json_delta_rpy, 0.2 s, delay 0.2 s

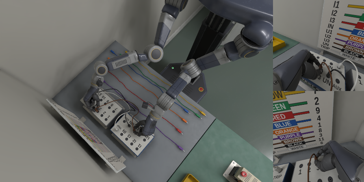R 777 -184 115, 30 62 -73, 90 -43 0, 0, tips 14 37 123, 18 57 125, 7 45 63, -10 43 56, -22 42 51. L 710 60 115, 48 -50 -72, -73 -69 -1, 0, tips 16 -37 124, 16 -58 126, 7 -45 62, -10 -43 55, -22 -42 51. Base. Camera 765 182 1082, -22 -26 -94, -68 73 -5

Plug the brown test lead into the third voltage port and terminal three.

{"right": {"position": {"x": -0.3, "y": 1.2, "z": -7.8}, "rotation": {"roll": -0.4, "pitch": -1.2, "yaw": 1.5}, "thumb": {"thumb_x": 0.5, "thumb_y": 1.6, "thumb_z": -1.0}, "index": {"index_x": 0.0, "index_y": -1.0, "index_z": -1.0}}, "left": {"position": {"x": 0.3, "y": 0.0, "z": -7.5}, "rotation": {"roll": 1.0, "pitch": -1.1, "yaw": -1.5}, "thumb": {"thumb_x": 0.5, "thumb_y": -1.1, "thumb_z": -0.6}, "index": {"index_x": 0.6, "index_y": 1.5, "index_z": -1.0}}}
